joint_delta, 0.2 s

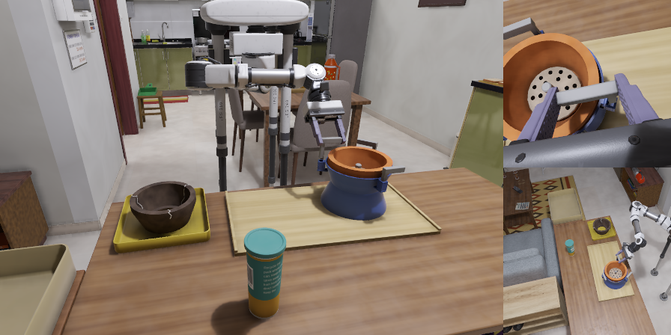R joints 46 100 -83 131 -125 82 84, 736 138 206, 73 6 -68, 9 -100 1, 62. Torso joints 615. Camera 1551 -208 533, -89 12 -44, 14 99 0

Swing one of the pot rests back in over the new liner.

R446519483471503580601490 T501
